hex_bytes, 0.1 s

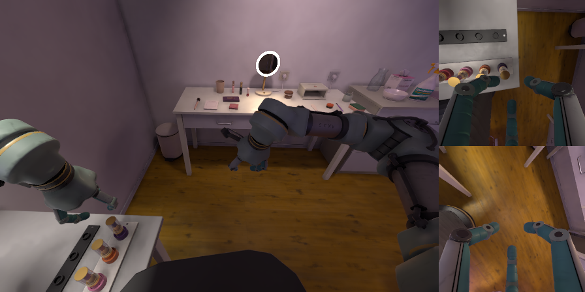R 82 396 393, -12 92 38, 83 -11 54, 49, tips 0 -33 146, 28 16 146, -28 17 146. L -318 395 239, -7 97 22, -41 -23 88, 49, tips 0 33 146, 28 -16 147, -29 -17 147. Base. Camera 586, 0 64 77, 100 0 0

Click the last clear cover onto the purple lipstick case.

done
